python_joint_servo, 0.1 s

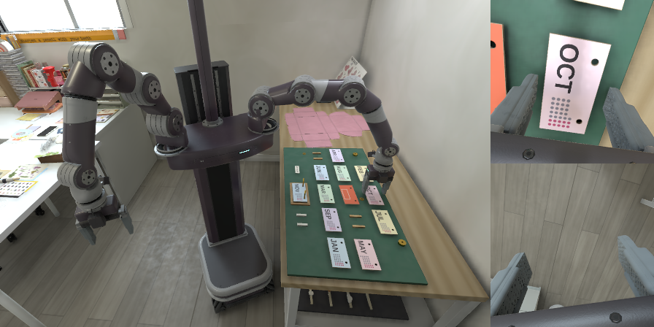R joints 38 25 11 113 0 31 -38, 341 -410 1034, 0 0 -100, 0 100 0, 94. L joints 56 70 5 72 1 32 -82, 332 592 844, 1 0 -100, 43 90 0, 72. Torso joints 798. Base. Camera 931 -165 1621, -77 23 -59, 33 94 -5
right.servo_j([0.670, 0.442, 0.191, 1.973, 0.000, 0.538, -0.670])
right.gripper.move(0.094)
left.servo_j([0.983, 1.229, 0.092, 1.262, 0.015, 0.557, -1.436])
left.gripper.move(0.072)
torso.move(0.798)
base.move(0.000, 0.000, 0.000)

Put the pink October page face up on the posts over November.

right.servo_j([0.671, 0.441, 0.191, 1.974, 0.000, 0.537, -0.671])
left.servo_j([0.980, 1.256, 0.098, 1.246, 0.016, 0.537, -1.439])
